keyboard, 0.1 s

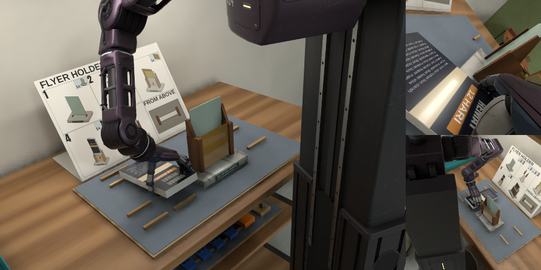R -132 577 811, 9 99 -7, 70 -1 71, 81, tips 13 -11 102, 18 96 99, 3 95 102, -11 96 98, -23 89 85. Base. Camera 634, -4 49 87, 100 8 0

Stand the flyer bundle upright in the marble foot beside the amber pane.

> r16 w1 k1 l1 x1
